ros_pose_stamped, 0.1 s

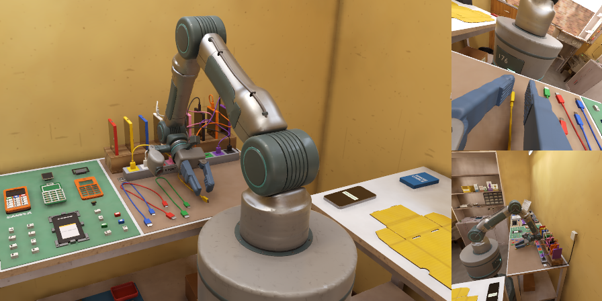R 321 149 43, -87 -31 -38, -36 93 8, 24. Base. Camera -764 212 622, 91 -11 -39, -11 -99 3
pose: {position: {x: 0.3213, y: 0.1491, z: 0.0431}, orientation: {x: 0.173, y: -0.811, z: 0.071, w: 0.554}}
gripper: {position: 0.0239}
base: {forward: 0.0000, left: 0.0000, turn_left: 0.000}

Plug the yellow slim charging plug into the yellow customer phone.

pose: {position: {x: 0.3249, y: 0.1425, z: 0.0374}, orientation: {x: 0.207, y: -0.795, z: 0.115, w: 0.559}}
gripper: {position: 0.0130}
base: {forward: -0.0002, left: 0.0001, turn_left: 0.000}
